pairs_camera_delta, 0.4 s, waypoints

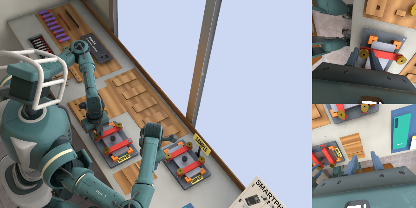R -20 232 1597, -5 64 76, 54 66 -52, 40. L -266 139 1822, -6 64 77, 85 -37 37, 34. Base. Camera 1545, 5 -64 -77

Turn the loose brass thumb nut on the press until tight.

R: position x=+0 y=+0 z=+0 | L: position x=+0 y=+0 z=+0 rotation rx=+2.6 ry=-32.7 rz=-39.1 | base forward=+0 left=+0 turn_left=+0.0
